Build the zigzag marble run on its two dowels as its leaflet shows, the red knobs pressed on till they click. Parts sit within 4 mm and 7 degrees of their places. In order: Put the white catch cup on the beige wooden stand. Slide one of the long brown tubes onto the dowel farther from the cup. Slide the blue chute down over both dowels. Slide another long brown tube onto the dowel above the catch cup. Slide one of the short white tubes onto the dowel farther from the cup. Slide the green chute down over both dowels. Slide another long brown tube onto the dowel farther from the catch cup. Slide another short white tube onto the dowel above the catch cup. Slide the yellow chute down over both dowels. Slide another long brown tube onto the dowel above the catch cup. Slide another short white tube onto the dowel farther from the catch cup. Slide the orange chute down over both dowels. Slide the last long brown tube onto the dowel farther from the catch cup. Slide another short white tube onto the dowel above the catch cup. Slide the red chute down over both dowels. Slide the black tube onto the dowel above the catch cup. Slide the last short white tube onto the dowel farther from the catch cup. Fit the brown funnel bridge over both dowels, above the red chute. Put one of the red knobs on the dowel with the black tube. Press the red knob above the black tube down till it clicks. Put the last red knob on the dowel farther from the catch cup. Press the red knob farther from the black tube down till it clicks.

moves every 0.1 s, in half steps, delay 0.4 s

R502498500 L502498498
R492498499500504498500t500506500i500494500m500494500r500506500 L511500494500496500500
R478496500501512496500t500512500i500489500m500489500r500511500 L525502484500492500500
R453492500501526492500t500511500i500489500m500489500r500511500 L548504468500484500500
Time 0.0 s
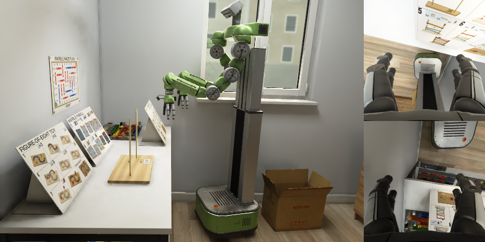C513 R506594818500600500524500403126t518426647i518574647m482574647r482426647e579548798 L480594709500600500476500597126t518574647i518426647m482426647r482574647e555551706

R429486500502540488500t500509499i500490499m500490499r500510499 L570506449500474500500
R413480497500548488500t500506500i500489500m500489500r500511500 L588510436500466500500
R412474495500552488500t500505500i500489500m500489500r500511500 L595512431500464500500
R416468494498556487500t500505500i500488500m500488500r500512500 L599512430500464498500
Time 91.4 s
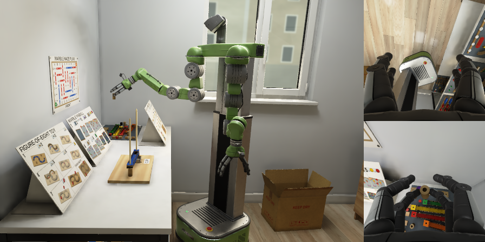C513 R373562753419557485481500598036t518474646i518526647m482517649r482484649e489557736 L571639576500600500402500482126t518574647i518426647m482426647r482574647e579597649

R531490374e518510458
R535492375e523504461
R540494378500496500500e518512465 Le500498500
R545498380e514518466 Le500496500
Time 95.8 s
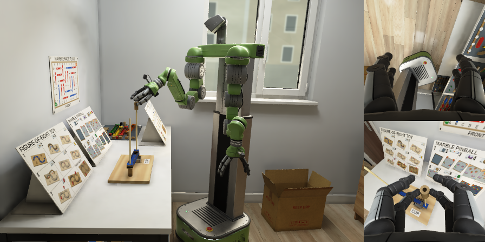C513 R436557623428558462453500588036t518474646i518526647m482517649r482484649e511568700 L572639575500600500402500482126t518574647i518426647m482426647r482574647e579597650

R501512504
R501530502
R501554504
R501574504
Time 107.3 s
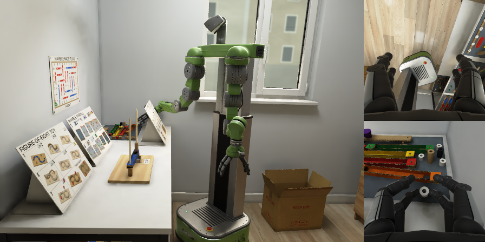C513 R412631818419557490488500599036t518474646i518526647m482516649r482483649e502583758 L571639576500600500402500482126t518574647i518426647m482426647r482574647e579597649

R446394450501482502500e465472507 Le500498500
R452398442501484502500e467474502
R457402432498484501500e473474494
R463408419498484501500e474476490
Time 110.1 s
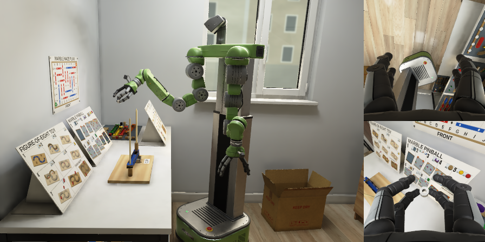C513 R401561672439557446434500575036t518474646i518526647m482516649r482483649e497575718 L571639575500600500402500482126t518574647i518426647m482426647r482574647e579597649

R536498379498494501500
R539498380500494500500e494496447 Le500498500
R539496380
R539494380498496501500
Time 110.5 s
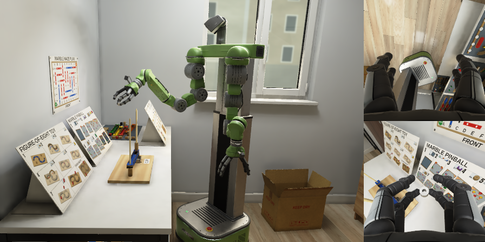C513 R408561646442558443430500571036t518474646i518526647m482516649r482483649e497574710 L571639575500600500402500482126t518574647i518426647m482426647r482574647e579597649

R542496381498496501500
R544494383498496501500
R544494383498496501500
R544494383
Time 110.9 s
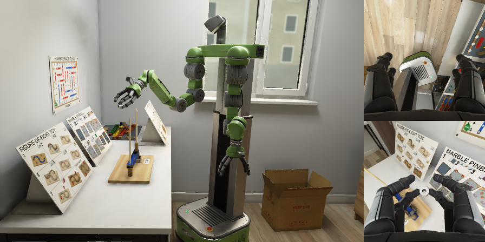C513 R415561619444558441427500569036t518474646i518526647m482516649r482483649e496572699 L572639575500600500402500482126t518574647i518426647m482426647r482574647e579597650

R547494384500498500500
R547492386500498500500
R547490390
R543490400
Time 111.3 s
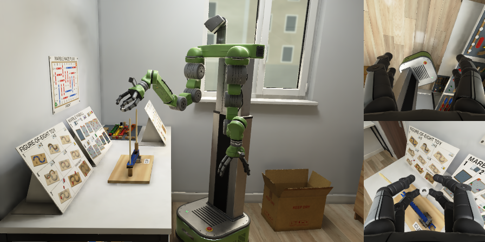C513 R424560594445557439426500567036t518474646i518526647m482516649r482483649e496568686 L572639575500600500402500482126t518574647i518426647m482426647r482574647e579597650

R533492426
R519494456
R509496482
R503496495
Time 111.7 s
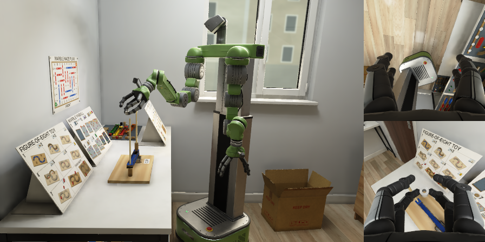C513 R434558569446558439425500566036t518474646i518526647m482516649r482483649e497559671 L572640575500600500402500482126t518574647i518426647m482426647r482574647e579597650

hold
hold
hold
hold
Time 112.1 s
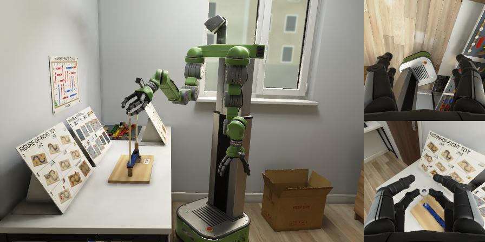C513 R438557560446558439425500566036t518474646i518526647m482516649r482483649e499554663 L572640575500600500402500482126t518574647i518426647m482426647r482574647e579597650

hold
R500498506
R499498509
hold
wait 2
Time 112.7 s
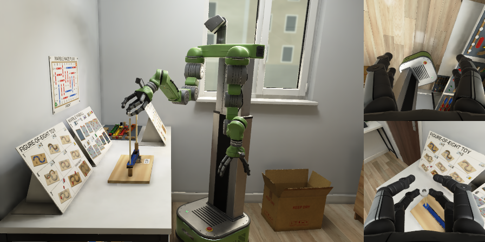C513 R438558560446558439425500566036t518474646i518526647m482516649r482483649e499554663 L572640575500600500402500482126t518574647i518426647m482426647r482574647e579597650

R501500502
R501504504
R501506504
R501508504
R499508503
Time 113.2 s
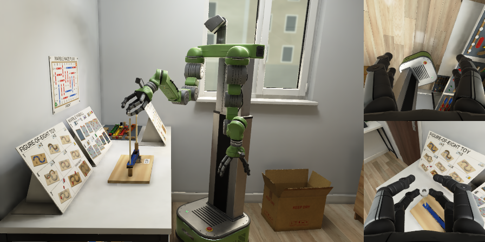C513 R438558560446558439425500566036t518474646i518526647m482516649r482483649e499554664 L572639575500600500402500482126t518574647i518426647m482426647r482574647e579597650

R499510503
R501510502
R501510504
R501510504
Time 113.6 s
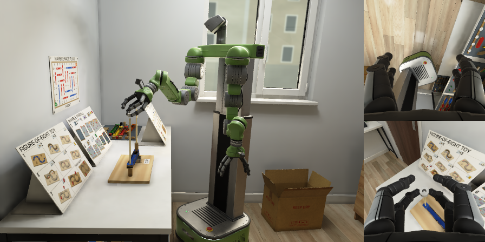C513 R438559560446558439425500566036t518474646i518526647m482516649r482483649e499555664 L572639575500600500402500482126t518574647i518426647m482426647r482574647e579597650

R501508504
R501506504
hold
hold
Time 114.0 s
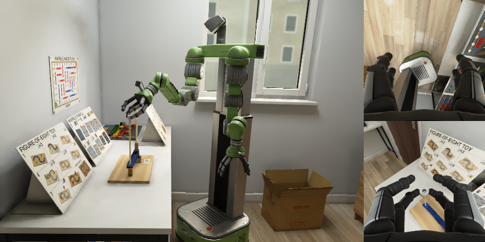C513 R438562560446558439425500566036t518474646i518526647m482516649r482483649e499556664 L572640575500600500402500482126t518574647i518426647m482426647r482574647e579597650

hold
R501512502
R501528502
R501552504
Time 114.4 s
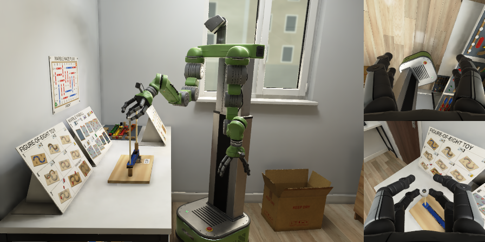C513 R438563560446558439425500566036t518474646i518526647m482516649r482483649e499557665 L572640575500600500402500482126t518574647i518426647m482426647r482574647e579597650

R501568504
R499582504
R499586503
R501588502
